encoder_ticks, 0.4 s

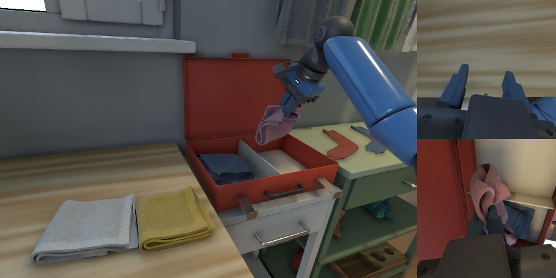R joints 31 33 93 2 -98 80, 608 -521 916, 42 -21 -88, -84 28 -46, 9. L joints 3 -1 133 11 -97 -44, 498 197 880, 56 -16 -81, -62 -73 -29, 55. Torso joints 577. Base. Camera 365 110 1103, 57 -71 -41, -76 -64 5
2398,2422,3110,2071,929,2953,9,2087,2037,3558,2177,941,1548,55,577,0,0,2048

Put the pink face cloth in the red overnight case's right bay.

2445,2497,2940,2077,1026,3008,5,2087,2037,3558,2178,941,1548,55,577,0,0,2048
